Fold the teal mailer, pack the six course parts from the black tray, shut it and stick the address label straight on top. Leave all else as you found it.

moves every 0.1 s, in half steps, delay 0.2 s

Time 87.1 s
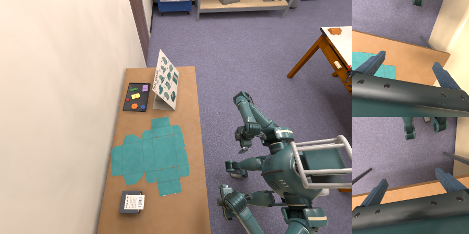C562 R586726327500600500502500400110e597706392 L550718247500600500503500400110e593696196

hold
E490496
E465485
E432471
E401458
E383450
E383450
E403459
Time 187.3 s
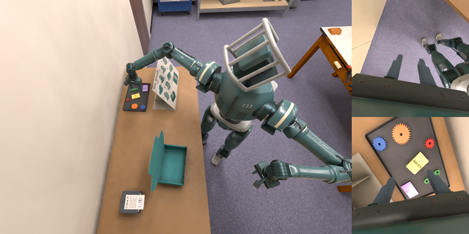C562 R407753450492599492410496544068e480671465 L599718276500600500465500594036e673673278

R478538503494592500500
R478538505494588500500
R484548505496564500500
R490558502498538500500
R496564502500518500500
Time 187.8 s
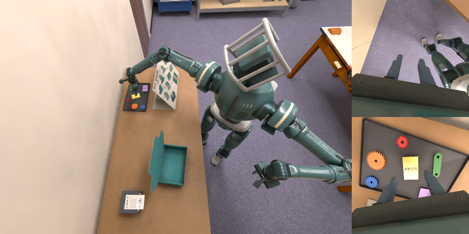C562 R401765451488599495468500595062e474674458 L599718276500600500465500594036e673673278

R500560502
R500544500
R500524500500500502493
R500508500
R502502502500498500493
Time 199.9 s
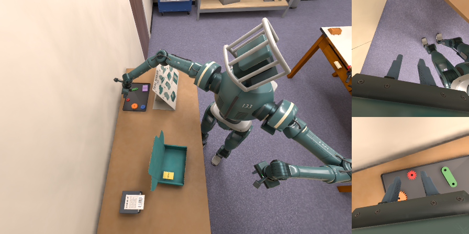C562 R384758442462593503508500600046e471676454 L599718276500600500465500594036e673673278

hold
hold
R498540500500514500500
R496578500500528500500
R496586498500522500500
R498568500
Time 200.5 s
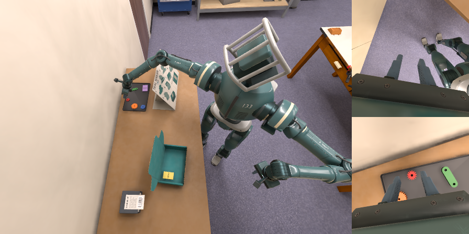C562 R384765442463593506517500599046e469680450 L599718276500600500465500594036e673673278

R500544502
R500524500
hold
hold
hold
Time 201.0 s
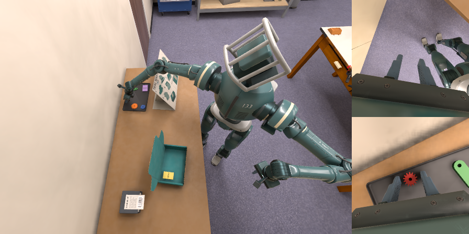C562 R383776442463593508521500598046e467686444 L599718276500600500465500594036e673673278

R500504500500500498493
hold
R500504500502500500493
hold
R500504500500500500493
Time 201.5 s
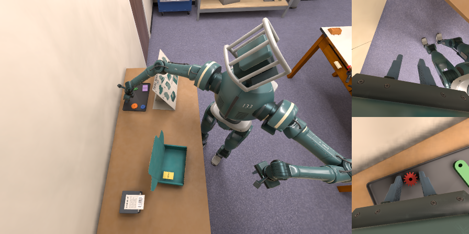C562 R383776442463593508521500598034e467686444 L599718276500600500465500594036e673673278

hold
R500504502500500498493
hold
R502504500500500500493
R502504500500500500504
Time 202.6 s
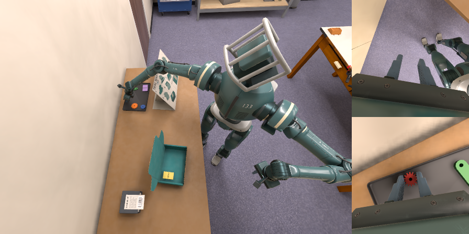C562 R383776442463593507521501598029e467686445 L599718276500600500465500594036e673673278

R500428500
R500422500
R498438500
R498470498
R500494498
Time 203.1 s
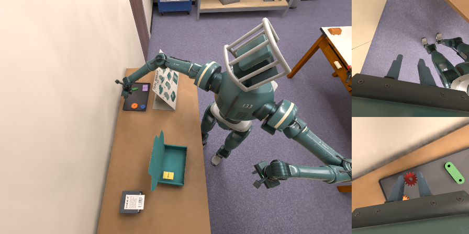C562 R383760442463593508521500598029e470678452 L599718276500600500465500594036e673673278

hold
hold
R508454492
R519412479502494500500
R538404458502470498500
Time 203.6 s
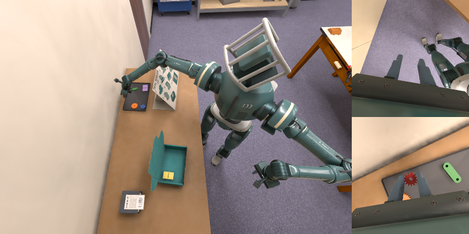C562 R384756441463593507521500598029e471676453 L599718276500600500465500594036e673673278

R557424437502442494500
R572440421502428492500
R582452410502426490500
R588456404502424490500e521490523
R590458404502424492500
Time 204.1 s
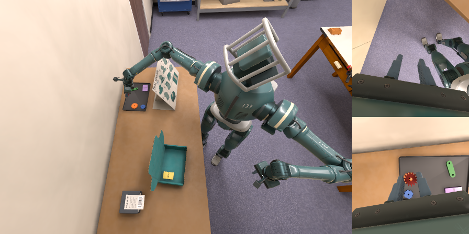C562 R399737425467594493474498597029e480666464 L599718276500600500465500594036e673673278

R590458404502424492500
R592460404504424492500
R590458406504428492500
R590460406506432496500
R590460406508436498500
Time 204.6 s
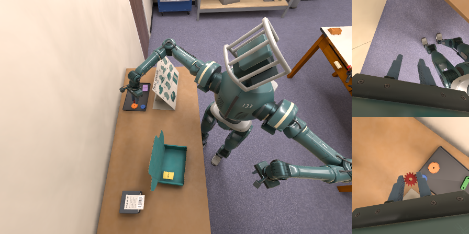C562 R422726400483596479420499560029e482666466 L599718276500600500465500594036e673673278

R592460404508438498500
R592460406508440498500
R592462408508440498500
R592460408508440500500
R590462408506440500500
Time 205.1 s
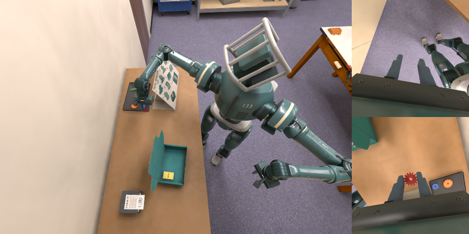C562 R445715376496598481400497507029e473670456 L599718276500600500465500594036e673673278

R588466408508440500500e447518398
R586474406508440498500
R582486402508440500500 L500500500
R576502402506442502500
R570518401504444504500
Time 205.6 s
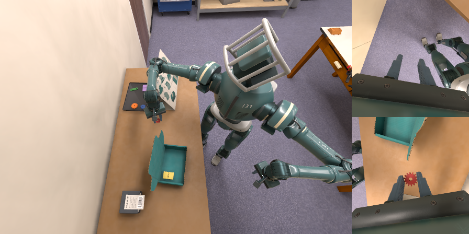C562 R468708351505599488411499454029e460675429 L599718276500600500465500594036e673673278

R565532397504444506500
R563544393502444506500
R557552393502446508500
R555558391502444508500
R555558393502444508500
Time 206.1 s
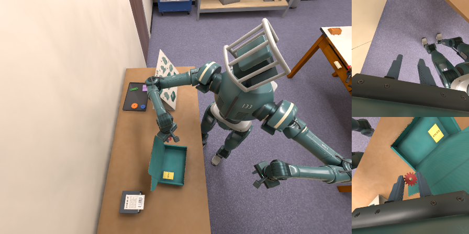C562 R485716323504600496445499416029e460680395 L599718276500600500465500594036e673673278

R550566402502444506500
R542574416502450506500
R529580441500468504500
R516584463
R505592484498498500500
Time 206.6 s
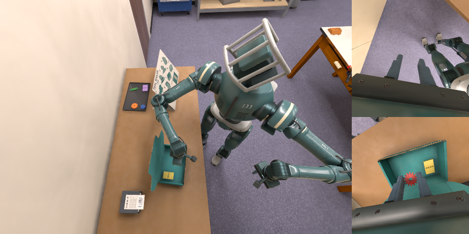C562 R497734300500600501486501401029e471686370 L599718276500600500465500594036e673673278

R502600494
R500602500
R500600500
R498600500
R500596500
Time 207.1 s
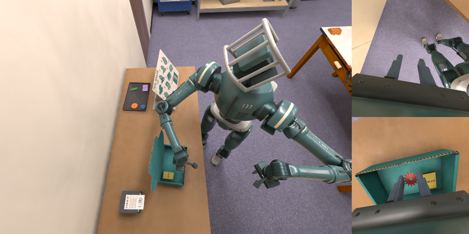C562 R498759298500600501487501401029e475697369 L599718276500600500465500594036e673673278

R500574500498500500500
R500550502498500500515
R500524500498500500510
hold
R500498500500500500500
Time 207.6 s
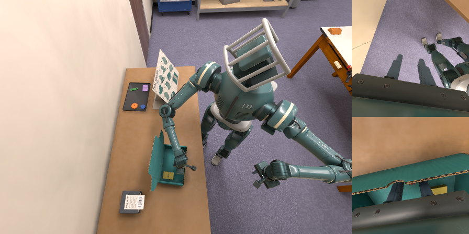C562 R498777298500600500487500401039e479705369 L599718276500600500465500594036e673673278

R500498500
R498494500
R498480500
R500436500
R500390500
R494366506
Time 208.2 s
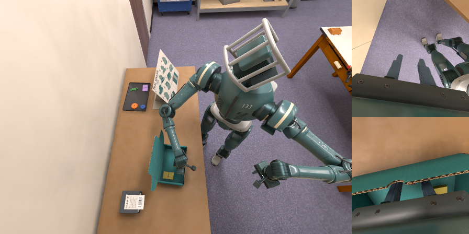C562 R498771298500600500487500401039e477702369 L599718276500600500465500594036e673673278

R489368515502502500540
R479374527502508500540
R472388537502514500540
R479428529500512500539
hold
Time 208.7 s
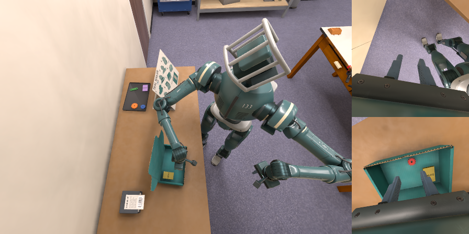C562 R495740302500600499484499401055e469687374 L599718276500600500465500594036e673673278

R500500502
hold
hold
hold
R479456527502508500500
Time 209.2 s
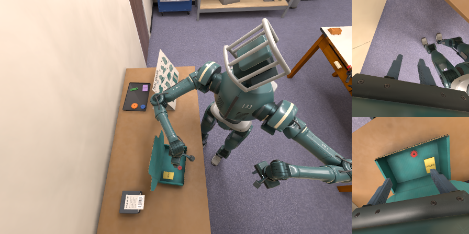C562 R493734305500600499480499402089e468686375 L599718276500600500465500594036e673673278

R458410554502518500500
R447384568500522500500
R449388570500522500500e469434569
R449388568500522500500e475414571
R449390566502522500500e483404573
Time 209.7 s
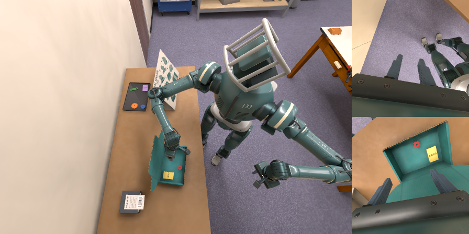C562 R485717316500600500469500405089e462675387 L599718276500600500465500594036e673673278

R447400570502522500500e491416574
R447414572502524500500e497432574
R445440577500522500500e498466578
R442468579500522500500e498494580
R436500585500522500500e500512586
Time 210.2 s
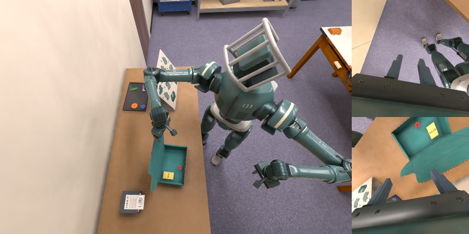C562 R472691334500600500450500413089e459657407 L599718276500600500465500594036e673673278

R434524591502522498500
R432548593502520500500
R430562593500520500500
R430570595500522500500
R430570597500522500500
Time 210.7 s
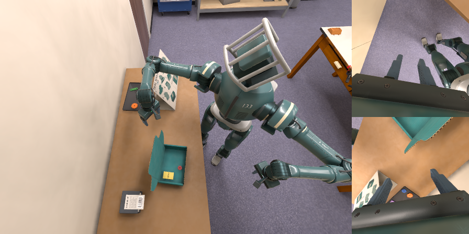C562 R455696357500600500435500424089e461664431 L599718276500600500465500594036e673673278

R430570597502522500500
R428570597502520500500
R428568595500520502500
R428568597500522502500
R430568597500522500500
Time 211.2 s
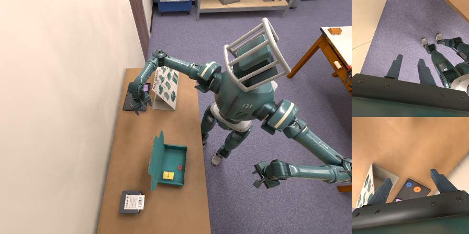C562 R437714383501600500421501438089e469670451 L599718276500600500465500594036e673673278

R428568597500522500500
R426566599500522502500
R428566597502520502500
R430566595502520502500
R436568587500520500500
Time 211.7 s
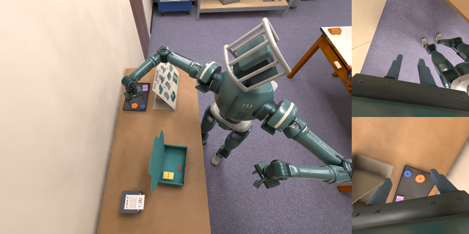C562 R418732409500600500410500456089e474671458 L599718276500600500465500594036e673673278

R447576572500518500500
R460578554500512502500
R477552527
hold
R500502498
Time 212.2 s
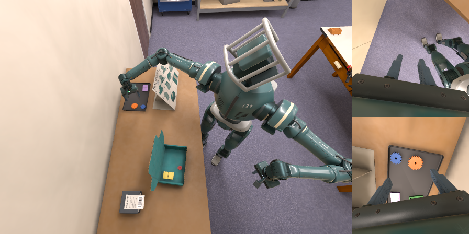C562 R404751428500600500405500469089e471674453 L599718276500600500465500594036e673673278

hold
R498506498500504500493
R492540494500522500500
R487574489500538500500
R487588489500538500493e470526447
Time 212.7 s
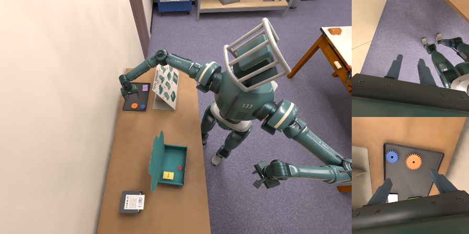C562 R403755428500600500403500475082e470675452 L599718276500600500465500594036e673673278

R492582492500530500500
R494568496500516500495
R500556500
R500538500
R500522500500500502493
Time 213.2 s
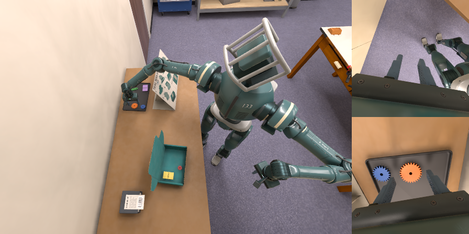C562 R401773426501600500400501497070e464682440 L599718276500600500465500594036e673673278

R500508500
R502504500500500500493
hold
R500504500500500500493
hold
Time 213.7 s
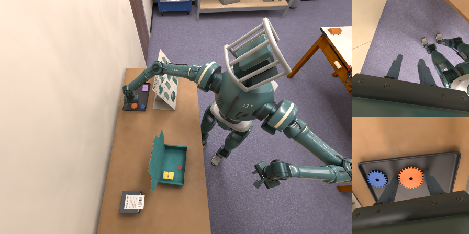C562 R401777426500600500400500497057e464684439 L599718276500600500465500594036e673673278

R500504500500500500493
hold
R500504500500500500493
R500504500500500500504
hold
R500500500
R500494500
R498468500
R500438498
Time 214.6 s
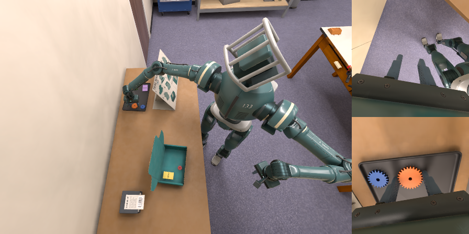C562 R401777426500600499400500497053e464683439 L599718276500600500465500594036e673673278

R500422498
R500426500
R498454502
R500484500
hold
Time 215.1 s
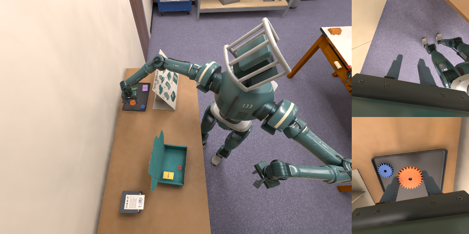C562 R401761426500600499400500497053e467676447 L599718276500600500465500594036e673673278

hold
R506454494
R517410483500498500500
R539400468500488500500
R562420451500476500500
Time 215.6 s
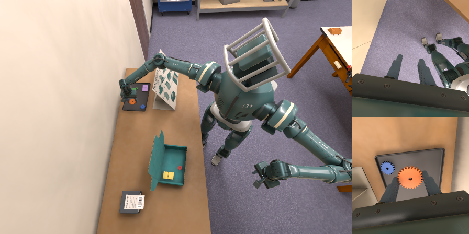C562 R403752424500600499400500496053e469674451 L599718276500600500465500594036e673673278

R581440436500470500500
R593452428500468498500
R599456421500466498500
R600458419500466498500
R600460417500468498500
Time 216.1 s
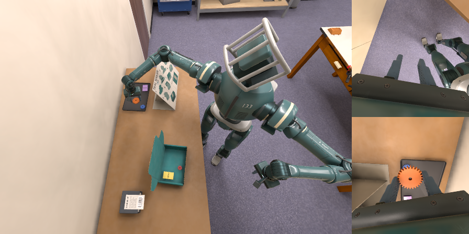C562 R420736410499600500403499474053e476671461 L599718276500600500465500594036e673673278

R598460417500468498500
R598460417500466498500
R598460417500466498500
R598460415500466498500
R598460415500466498500
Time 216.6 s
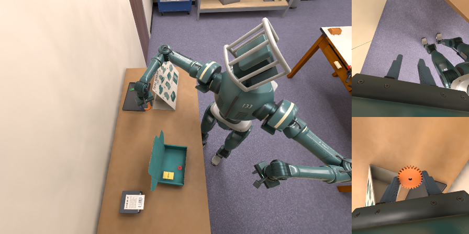C562 R445726389499600500415499447053e474671457 L599718276500600500465500594036e673673278

R594464416500468498500e459488432 Le500500498
R594468416500466498500e458484418
R586480414500466498500e460482406
R580498412500468498500
R570514407500468498500
